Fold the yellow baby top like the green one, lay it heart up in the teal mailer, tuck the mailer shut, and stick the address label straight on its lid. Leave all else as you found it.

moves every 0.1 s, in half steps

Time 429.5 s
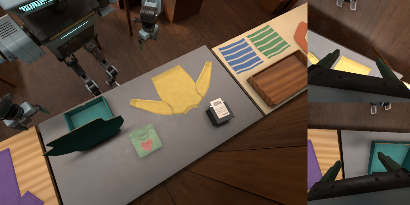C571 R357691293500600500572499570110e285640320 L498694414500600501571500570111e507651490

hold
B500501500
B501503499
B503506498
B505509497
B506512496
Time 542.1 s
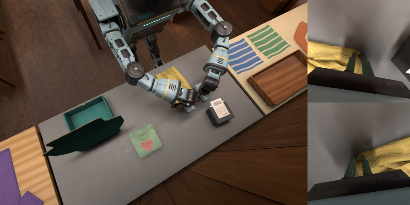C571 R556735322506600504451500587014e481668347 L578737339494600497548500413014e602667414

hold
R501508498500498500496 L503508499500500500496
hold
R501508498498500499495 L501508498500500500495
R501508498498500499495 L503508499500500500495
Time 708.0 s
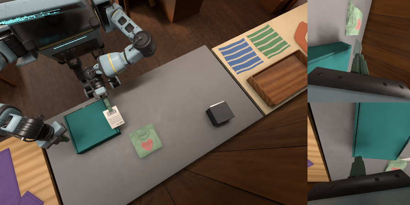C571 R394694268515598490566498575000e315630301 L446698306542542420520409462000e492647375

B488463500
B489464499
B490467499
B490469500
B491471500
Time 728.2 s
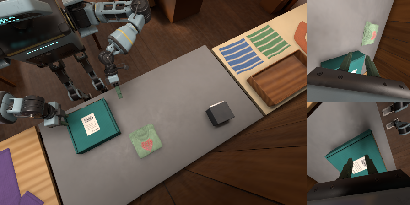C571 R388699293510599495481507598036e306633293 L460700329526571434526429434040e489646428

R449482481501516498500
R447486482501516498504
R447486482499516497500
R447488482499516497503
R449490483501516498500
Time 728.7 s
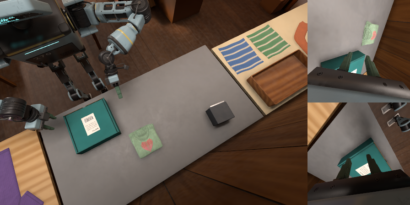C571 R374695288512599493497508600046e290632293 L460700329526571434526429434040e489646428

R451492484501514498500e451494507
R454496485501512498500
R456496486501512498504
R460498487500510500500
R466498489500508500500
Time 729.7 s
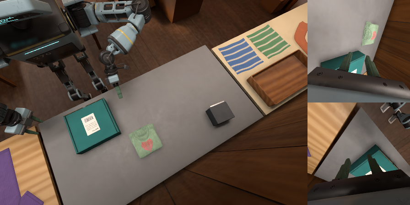C571 R359693284513599492511507599050e275632295 L460700329526571434526429434040e489646427

hold
hold
hold
hold
hold
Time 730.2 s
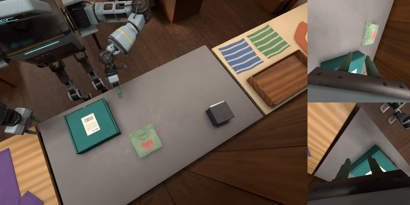C571 R359693284513599492511507599050e276632295 L460700329526571434526429434040e489646427

hold
hold
hold
hold
hold
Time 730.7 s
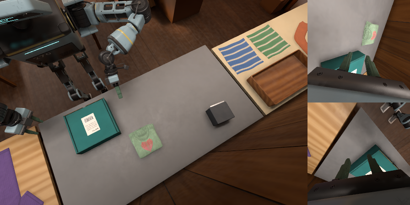C571 R359693284513599492511507599050e276632295 L460700329526571434526429434040e489646427

done
